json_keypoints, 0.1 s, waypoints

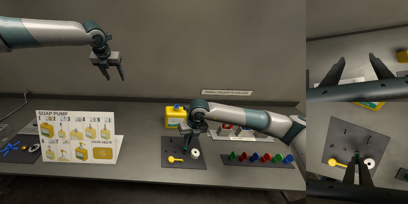R 502 -171 105, 1 0 -100, 16 -99 0, 11. L 733 244 377, 42 0 -91, -1 -100 0, 75. Base. Camera 142 4 682, 78 3 -63, 4 -100 0
{"right": {"points": [501.1, -171.0, 224.6, 499.3, -155.8, 104.6, 504.3, -186.2, 104.6]}, "left": {"points": [682.0, 244.2, 485.9, 732.5, 196.5, 377.2, 733.2, 291.1, 377.3]}, "base": [0.0, 0.0, 0.000]}

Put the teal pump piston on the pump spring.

{"right": {"points": [539.2, -164.2, 296.8, 536.9, -149.8, 176.9, 541.6, -177.2, 176.7]}, "left": {"points": [681.8, 244.5, 485.8, 732.4, 197.1, 377.0, 733.2, 291.8, 377.3]}, "base": [-0.2, 0.5, 0.000]}
